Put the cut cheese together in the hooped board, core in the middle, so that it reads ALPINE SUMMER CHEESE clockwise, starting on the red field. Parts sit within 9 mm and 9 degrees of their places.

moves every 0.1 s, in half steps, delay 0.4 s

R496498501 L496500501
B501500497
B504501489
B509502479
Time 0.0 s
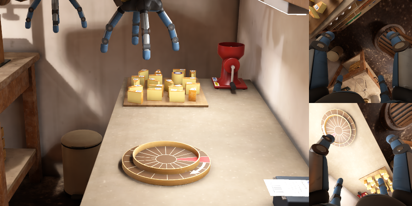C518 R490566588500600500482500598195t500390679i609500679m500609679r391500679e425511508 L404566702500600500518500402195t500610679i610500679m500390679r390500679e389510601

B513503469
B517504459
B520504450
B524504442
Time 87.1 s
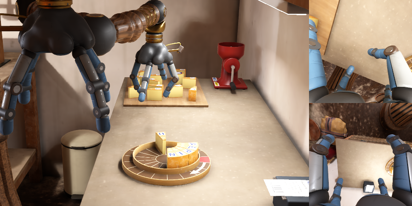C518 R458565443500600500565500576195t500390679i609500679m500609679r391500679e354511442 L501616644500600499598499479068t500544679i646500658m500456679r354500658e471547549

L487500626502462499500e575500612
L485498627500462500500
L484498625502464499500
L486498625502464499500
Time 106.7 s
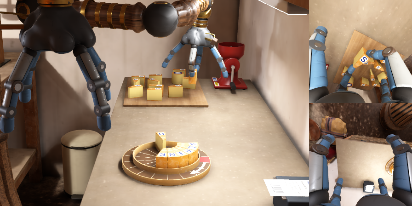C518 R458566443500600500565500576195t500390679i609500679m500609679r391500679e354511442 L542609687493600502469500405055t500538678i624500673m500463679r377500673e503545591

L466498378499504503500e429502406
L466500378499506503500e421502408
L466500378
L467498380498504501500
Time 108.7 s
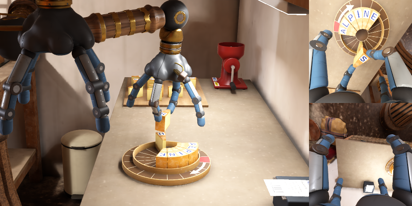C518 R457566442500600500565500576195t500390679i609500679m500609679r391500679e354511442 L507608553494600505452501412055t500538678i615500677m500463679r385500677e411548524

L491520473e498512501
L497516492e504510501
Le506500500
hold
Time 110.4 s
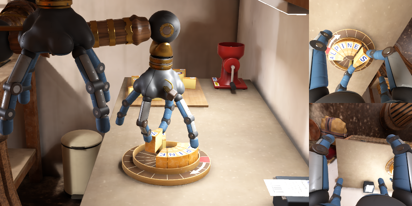C518 R457566442500600500565500576195t500390679i609500679m500609679r391500679e354511442 L502613532495600504449501414055t500538678i615500677m500463679r385500677e402550524

L499516503
L501524502
L501528502497500499500
L501530502
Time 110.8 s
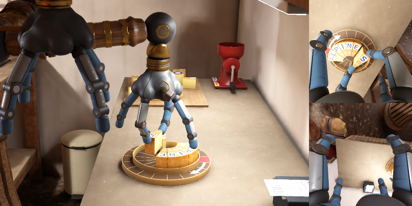C518 R457566442500600500565500576195t500390679i609500679m500609679r391500679e354511442 L501615532497600502449500414055t500538678i615500677m500463679r385500677e400551524

L501530502
L503526501
L503520501e509510501
L501516502e504504501
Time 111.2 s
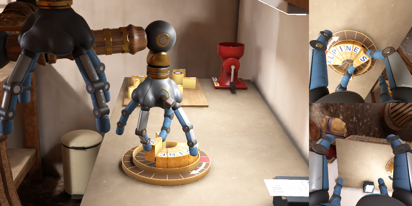C518 R457566442500600500565500576195t500390679i609500679m500609679r391500679e354511442 L502621532497600502449500414055t500538678i615500677m500463679r385500677e399555524

L499510503
hold
L501500504
hold
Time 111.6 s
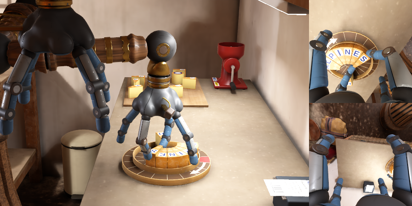C518 R457566442500600500565500576195t500390679i609500679m500609679r391500679e354511442 L502626532497600502449500414055t500538678i615500677m500463679r385500677e400557525

hold
Lt500494498m500509497
Lt500498499m500503499
Lt500501500m500499500
Lt500501500m500499500
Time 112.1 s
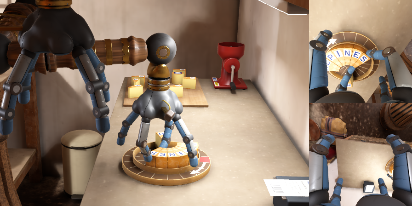C518 R457566442500600500565500576195t500390679i609500679m500609679r391500679e354511442 L502627532497600501449500414059t500540679i615500677m500461679r385500677e400558525

Lt500502500m500498500
Lt500502500m500498500
Lt500504500i504500498m500495500r496500498
L499498503t500503500i512500495r488500494
Li520500489r484500491
Li517500490r479500487
L499496503i516500489r483500489
L499484503i512500491r487500491
L499466503i508500493r493500494
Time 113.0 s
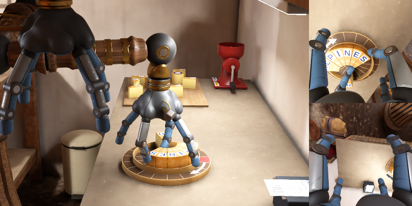C518 R457566442500600500565500576195t500390679i609500679m500609679r391500679e354511442 L502627532497600501449500414067t500544679i627500672m500457679r375500672e400558525

L500446506i504500496r496500497
L498438513500498500500i503500498
L498456539501490502500r499500499e508476497
L495484567501482502500e515490499
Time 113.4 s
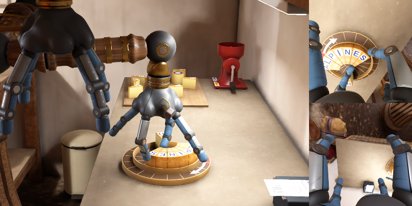C518 R457566442500600500565500576195t500390679i609500679m500609679r391500679e354511442 L502623532497600501449500414068t500544679i643500660m500456679r357500660e400556524

L492496597501474502500e519498500
L491500619501468502500r496500496e525502500
L489500628501464502500r497500497
L490500630501464502500
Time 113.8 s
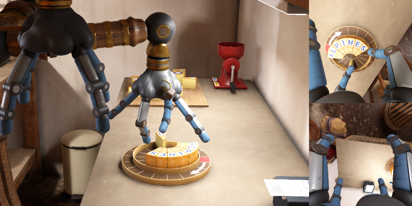C518 R457566442500600500565500576195t500390679i609500679m500609679r391500679e354511442 L501614542497600501457500410068t500544679i646500657m500456679r357500661e401551524

L490500630503464501500
L490500630503464501500r497500497e561506507
L490500630503464501500r497500497e573498512
L490500630501464502500r497500497
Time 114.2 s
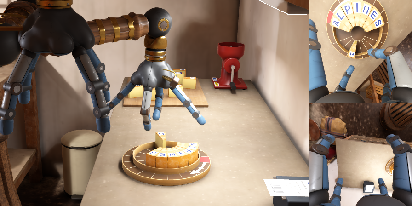C518 R457565443500600500565500576195t500390679i609500679m500609679r391500679e354511442 L499614570496600499483499401068t500544679i646500658m500456679r359500662e407552524

L490502630501466502500r497500497
L490500630503466501500r494500494
L490500630503464501500e604500533
L489500628501464502500
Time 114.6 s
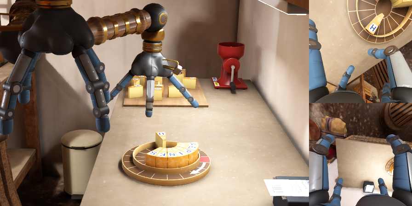C518 R457566442500600500565500576195t500390679i609500679m500609679r391500679e354511442 L497614594496600498507499400068t500544679i646500658m500456679r360500663e423551527

L488500628501464502500
L488500630503464501500
L490500630503466501500
L490500630501466502500
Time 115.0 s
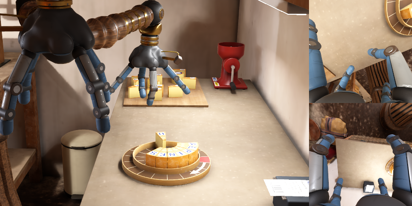C518 R457566442500600500565500576195t500390679i609500679m500609679r391500679e354511442 L495614622495600497534499406068t500544679i646500658m500456679r360500663e448551535

L489500628500464500500e608500599
L489500628502464499500e598496605
L488500628503466501500
L487500626501466502500
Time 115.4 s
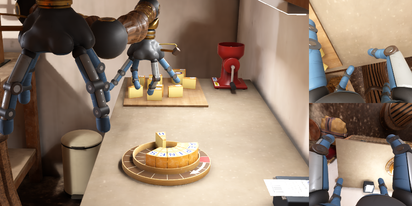C518 R458566443500600500565500576195t500390679i609500679m500609679r391500679e354511442 L492614654495600495561499421068t500544679i646500658m500456679r360500663e475551553

L489498626502464499500
L489500626502464499500
L487500626502466499500e548494627
L487498626502466499500
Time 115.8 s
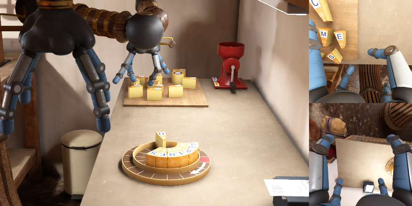C518 R458566443500600500565500576195t500390679i609500679m500609679r391500679e354511442 L490614679495600493578499437068t500544679i646500658m500456679r360500663e497550581

L489498626502464499500
L488498624502466499500
L488498618502468499500e509496617
L491500606502470499500e502494602
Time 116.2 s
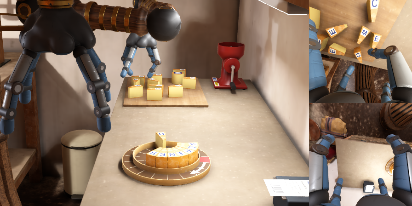C518 R458565443500600500565500576195t500390679i609500679m500609679r391500679e354511442 L487615710497600492593500464068t500544679i646500658m500456679r360500663e509549612

L493514576502478499500e498504570
L497528543504488499500
L499530517
L501526502
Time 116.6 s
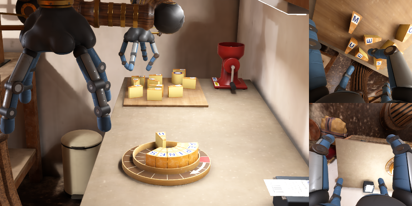C518 R458565443500600500565500576195t500390679i609500679m500609679r391500679e354511442 L485615733498600491599500486068t500544679i646500658m500456679r360500663e512548640

L499514498501500497500
L499504498
L497498499500500500500
L497498499
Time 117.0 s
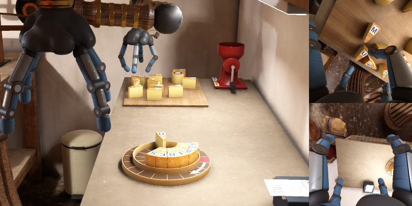C518 R458566443500600500565500576195t500390679i609500679m500609679r391500679e354511442 L485621739499600492600500491068t500544679i646500658m500456679r360500663e511552645

L497500499
L499510498
L499520498
L499524498
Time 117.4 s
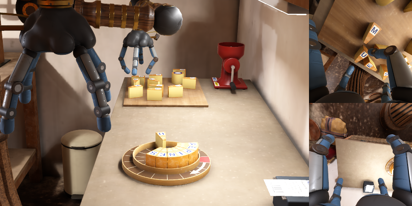C518 R458565443500600500565500576195t500390679i609500679m500609679r391500679e354511442 L485622739499600492600500492068t500544679i646500658m500456679r360500663e511552645

L499524498502500499500
L497516499
L496508499
hold
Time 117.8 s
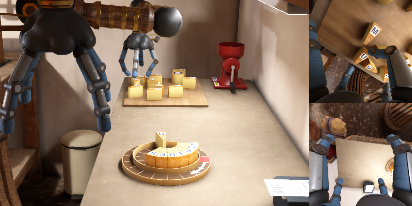C518 R458565443500600500565500576195t500390679i609500679m500609679r391500679e354511442 L485626739499600492600500492068t500544679i646500658m500456679r360500663e511555645

L498500501
hold
hold
hold
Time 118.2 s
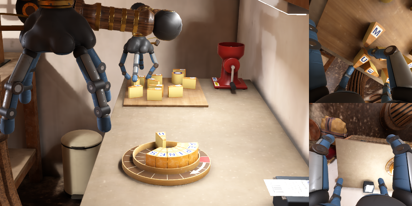C518 R458565443500600500565500576195t500390679i609500679m500609679r391500679e354511442 L485629739499600492600500492068t500544679i646500658m500456679r360500663e511557644

hold
L495498497
hold
hold
L497498499
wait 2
Lt500495500m500505500
